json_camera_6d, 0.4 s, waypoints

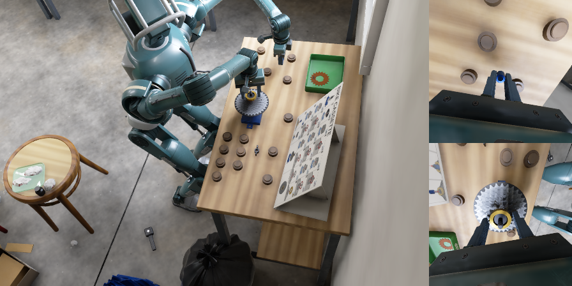R 144 -192 1680, 13 53 84, -99 11 9, 52. L 294 -366 1871, 14 54 83, 24 -83 50, 18. Base. Camera 1462, -13 -53 -84
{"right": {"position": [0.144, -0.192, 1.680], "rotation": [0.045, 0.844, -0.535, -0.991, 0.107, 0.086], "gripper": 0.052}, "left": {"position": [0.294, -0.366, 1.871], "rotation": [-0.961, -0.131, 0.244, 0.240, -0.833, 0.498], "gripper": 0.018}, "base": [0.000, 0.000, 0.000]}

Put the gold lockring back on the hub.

{"right": {"position": [0.144, -0.194, 1.676], "rotation": [0.741, 0.513, -0.433, -0.659, 0.677, -0.326], "gripper": 0.052}, "left": {"position": [0.294, -0.366, 1.872], "rotation": [-0.963, -0.124, 0.240, 0.232, -0.836, 0.498], "gripper": 0.008}, "base": [0.000, 0.000, 0.000]}
